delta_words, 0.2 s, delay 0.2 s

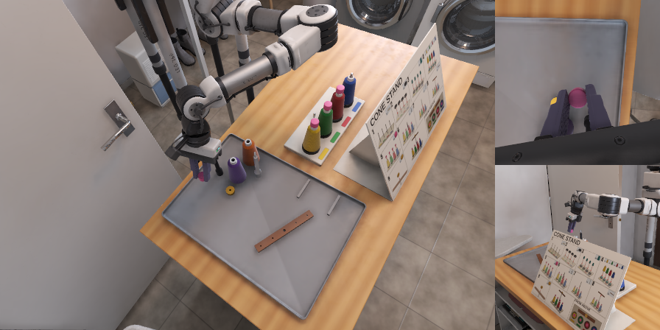R -202 692 376, -12 94 -33, -94 0 34, 22. Base. Camera 820, -9 86 50, 99 11 0

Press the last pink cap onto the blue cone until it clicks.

R right 71 up 51 away 50 ccw 1 close 22 B500500500
